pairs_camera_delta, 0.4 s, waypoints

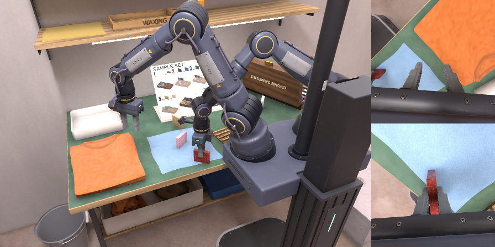R 68 125 1166, 4 84 54, 33 -52 79, 14. L -210 14 1058, 3 84 55, -91 -20 36, 40. Base. Camera 1614, -4 -84 -55

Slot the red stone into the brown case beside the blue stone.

R: position x=+48 y=-98 z=+6 rotation rx=+0.4 ry=+2.2 rz=+1.7 grip=-14 | L: position x=+0 y=+0 z=+0 | base forward=+0 left=+0 turn_left=+0.0
